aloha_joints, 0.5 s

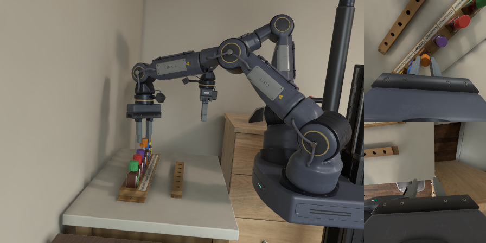R joints -37 6 -43 115 -19 61 4, 359 -283 172, 0 0 -100, 0 -100 0, 40. L joints -40 68 -31 49 7 81 151, 569 -34 118, -7 8 -99, 78 63 0, 24. Torso joints 497. Base. Camera 434 1077 383, 1 -99 -17, -100 -2 8
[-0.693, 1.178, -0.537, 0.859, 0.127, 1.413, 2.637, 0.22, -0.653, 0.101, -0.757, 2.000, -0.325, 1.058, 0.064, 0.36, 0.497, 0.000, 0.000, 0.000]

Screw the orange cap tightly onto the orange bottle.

[-0.684, 1.205, -0.533, 0.885, 0.132, 1.361, 2.635, 0.14, -0.653, 0.102, -0.757, 1.999, -0.325, 1.058, 0.063, 0.36, 0.497, 0.000, 0.000, 0.000]
